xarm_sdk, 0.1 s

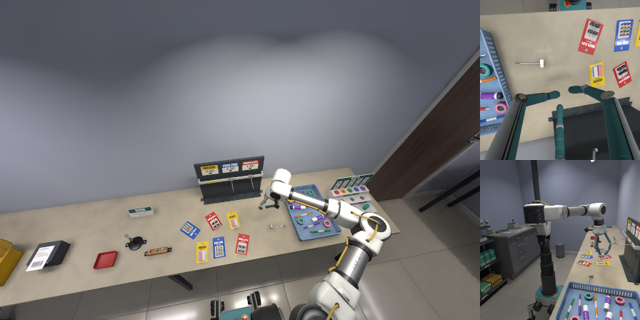R 546 -246 177, 9 14 -99, 58 80 16, 27, tips 0 -7 200, 24 14 200, -23 13 200. Base. Camera 66 -22 1100, 69 -10 -72, -15 -99 0
arm.set_servo_cartesian([546.0, -246.2, 176.8, 170.6, -0.4, 144.0])
arm.set_gripper_position(133)
arm.move_thumb(0.0, -6.5, 200.0)
arm.move_index(23.6, 13.7, 199.7)
arm.move_middle(-23.1, 13.1, 199.8)
base.move(0.0, 0.0, 0.0)

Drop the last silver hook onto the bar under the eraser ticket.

arm.set_servo_cartesian([506.6, -276.4, 111.6, 169.0, -0.5, 163.0])
arm.set_gripper_position(132)
arm.move_thumb(0.0, -6.4, 199.9)
arm.move_index(23.2, 13.6, 199.7)
arm.move_middle(-22.9, 13.1, 199.8)
base.move(0.0, -0.1, 0.0)
